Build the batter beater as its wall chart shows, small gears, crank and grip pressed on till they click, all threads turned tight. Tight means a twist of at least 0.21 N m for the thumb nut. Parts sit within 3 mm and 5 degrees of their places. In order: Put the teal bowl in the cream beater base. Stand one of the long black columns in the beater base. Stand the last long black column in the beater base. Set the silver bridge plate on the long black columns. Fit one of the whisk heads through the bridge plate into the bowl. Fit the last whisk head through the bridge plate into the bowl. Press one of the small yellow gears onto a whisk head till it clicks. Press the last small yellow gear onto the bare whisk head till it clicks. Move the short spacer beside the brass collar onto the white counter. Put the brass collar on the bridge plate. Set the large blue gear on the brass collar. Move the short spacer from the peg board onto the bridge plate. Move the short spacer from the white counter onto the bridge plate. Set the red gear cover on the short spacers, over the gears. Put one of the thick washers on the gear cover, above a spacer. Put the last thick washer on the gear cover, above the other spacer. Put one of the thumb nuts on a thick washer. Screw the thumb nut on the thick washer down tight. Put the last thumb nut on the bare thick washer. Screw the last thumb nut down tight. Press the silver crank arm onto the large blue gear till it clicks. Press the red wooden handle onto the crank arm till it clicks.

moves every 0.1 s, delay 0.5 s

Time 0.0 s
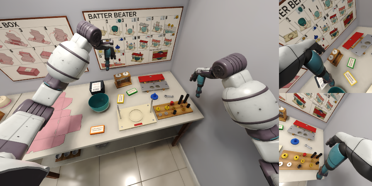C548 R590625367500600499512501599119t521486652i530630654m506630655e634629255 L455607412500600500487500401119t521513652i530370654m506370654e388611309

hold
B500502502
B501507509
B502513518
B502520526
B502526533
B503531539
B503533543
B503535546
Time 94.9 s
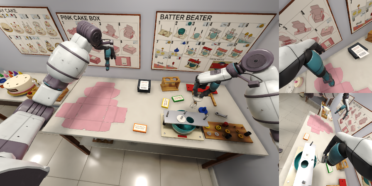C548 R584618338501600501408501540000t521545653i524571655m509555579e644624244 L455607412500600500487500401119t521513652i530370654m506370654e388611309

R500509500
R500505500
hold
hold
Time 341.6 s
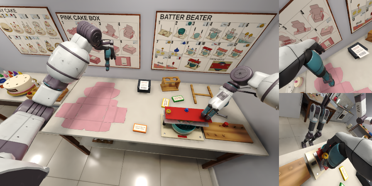C548 R607647331499600501424500435030t521532653i534583654m509582654e666569252 L455607411500600500487500401119t521513652i530370654m506370654e388611309

Rt499502499i500501500m500499499
R500500500500499499500t500508498i500498499m500497498
Rt500516496i499495498m500495497
R500500500500510500500t501516496i499494498m500494498e503496496
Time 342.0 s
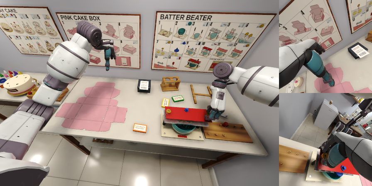C548 R607647331499600500476500403024t522535654i534579654m509579655e661571264 L455607412500600500487500401119t521513652i530370654m506370654e388611309

R500500500500529500500t501516496m499493498
R500500499500543500500t501516496i499494498m499492497
R500500499500547501500t501516496i499493498
R500500499501548501500e516493462
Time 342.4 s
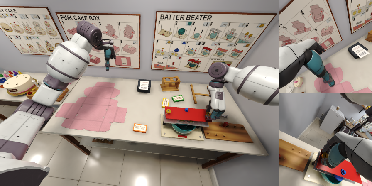C548 R607647331500600500480500402022t522536653i534578654m509578654e660571266 L455607412500600500487500401119t521513652i530370654m506370654e388611309

R500500499501548501500t501517495
R500499499501548501500
R500500499501548502500
R500499500502537502500t501509498i499497499m500496499
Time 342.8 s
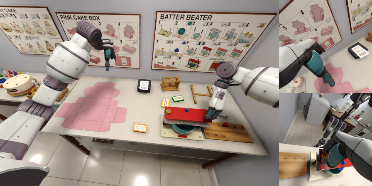C548 R607647331501600499433500425020t522537653i534578654m509577654e664570257 L454607412500600500487500401119t521513652i530370654m506370654e388611309

Rt501500500i500501500m500499500
R499500500501502501500t500499500m500500499
R499500500500497500500i500501500m500501500
R499500500500487500500t500500499i500501500m500501500e497501513
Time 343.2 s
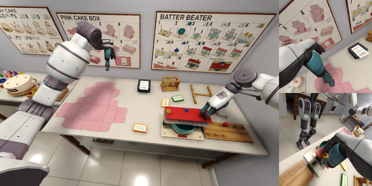C548 R607647331501600499401501486020t522537653i534577654m509577654e670567240 L455607412500600500487500401119t521513652i530370654m506370654e388611309

R500500500500470500500i500502500m500502500
R500500500500458500500t500498500i500503500m500503500
R499501501500454500500i500501500e486509543
R499501502499453499500i500501500
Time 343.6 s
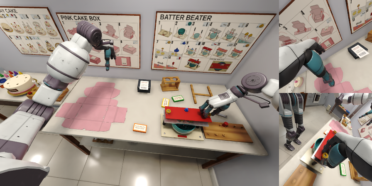C548 R607647331500600499400500499024t522534653i534579654m509578654e671566235 L455607412500600500487500401119t521513652i530370654m506370654e388611309

R499500501499453498500i500501500m500502500
R499500500499453498500t500504500i500499501m500497500e484503537
R500500500499453498500t500505500i500498501m500496500
R500499501499463498500t500505500i500497500
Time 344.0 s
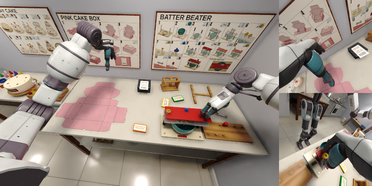C548 R607647331499600501414500449028t522533653i534581654m509581654e668568248 L455607412500600500487500401119t521513652i530370654m506370654e388611309

R499500501499481498500t500499500i500495500m500496500
Rt500504499i500498499m500499499
Rt500510497i499496498m500496498
Rt501513497i499496498
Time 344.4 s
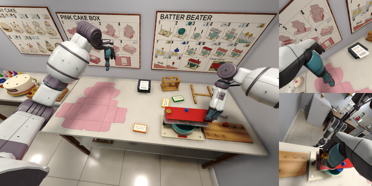C548 R607647331499600501465500406025t522535653i534581655m509580654e662570262 L455607412500600500487500401119t521513652i530370654m506370654e388611309

R500500500500511500500i499495499m500496499
R500499499500529500500
R500499499500543500500e513496474
R501500499501548501500t501512497i499494498m500496498
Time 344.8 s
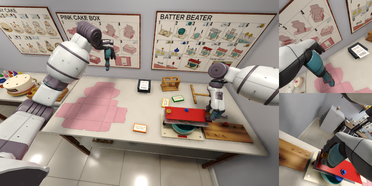C548 R607647331500600500481500402021t522536653i534578654m509578654e660571266 L455607412500600500487500401119t521513652i530370654m506370654e388611309

R500499499501548501500t501514496i499493498m500495498
R500499499501548502500t502516496m500494498
R500499499501548502500e516489455
R500499499501548501500
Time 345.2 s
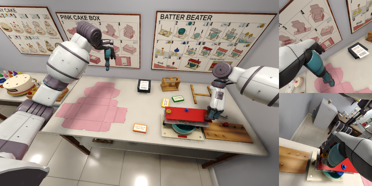C548 R607647331501600500448500415020t522537653i534578654m509577654e663570260 L455607412500600500487500401119t521513652i530370654m506370654e388611309

R500499499501537501500t501508498i499497499m500497499
Rt500499500i500499500m500499500
Ri500501500m500500499
R499500500501497501500t501499500m500501500
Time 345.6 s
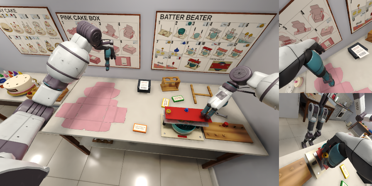C548 R607647331501600499405501469019t521538653i534577654m509577654e669568244 L454607412500600500487500401119t521513652i530370654m506370654e388611309

R500500500501487501500i500502500
R500500500500470500500t501499500m500502500
R499500500500458500500t500497500i500503500m500504500e488508540
R499500501499454499500m500503499
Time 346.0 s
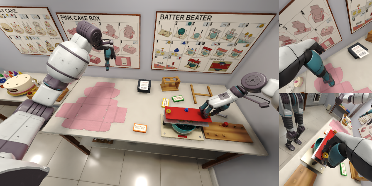C548 R607647331501600499400501501022t520535653i534578654m509577654e671565235 L455607412500600500487500401119t521513652i530370654m506370654e388611309

R499500502499454498500t499498499m500502500
R499501501499454498500t500500499i500501500m500501500e484506540
R499500500499453498500t501505500i500497500m500498501
R500499500499453498500t501504501m500497501
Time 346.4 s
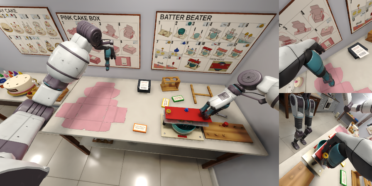C548 R607647331499600501407500464026t521533653i534580654m509580654e669568245 L455607412500600500487500401119t521513652i530370654m506370654e388611309

R500500500499464498500i500496501m500496501
R499500500499482498500t500498500i500496500m500495500
Rt500504499i499499499m500499499
R500500500t501510497i499497498m500497498
